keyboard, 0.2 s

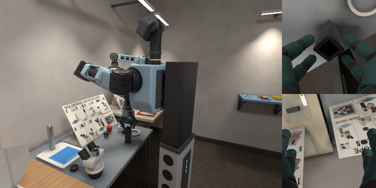R -222 182 1220, 0 100 0, -63 0 -78, 112, tips 19 -66 131, 19 66 131, -19 66 131, -19 -66 131. L -84 442 906, 0 100 0, 88 0 47, 42, tips 19 29 131, 19 -29 131, -19 -29 131, -19 30 131. Base. Camera 559, 0 22 97, 100 -1 0

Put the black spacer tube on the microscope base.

L> f7 x9 thumb 0 -3 0 index 0 2 0 middle 0 2 0 ring 0 -2 0
